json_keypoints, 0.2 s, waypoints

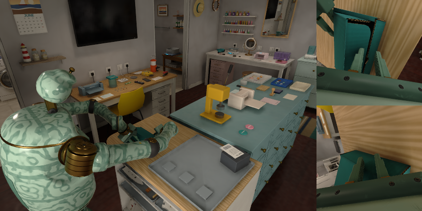R 632 4 56, 10 74 -66, 13 -67 -73, 26. L 466 15 96, 50 -2 -86, -86 1 -50, 26. Base. Camera -107 -844 844, 60 67 -44, 73 -68 -3
{"right": {"points": [621.0, -84.5, 135.9, 629.6, 19.7, 72.8, 635.4, -11.0, 39.4]}, "left": {"points": [405.3, 17.4, 200.2, 445.8, 15.7, 84.9, 485.2, 15.2, 107.8]}, "base": [0.0, 0.0, 0.000]}

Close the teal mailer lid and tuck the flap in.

{"right": {"points": [621.0, -84.5, 135.2, 629.6, 19.8, 72.2, 635.4, -10.9, 38.8]}, "left": {"points": [402.7, 18.5, 185.9, 444.4, 16.7, 71.1, 483.7, 16.2, 94.5]}, "base": [0.0, 0.1, 0.000]}
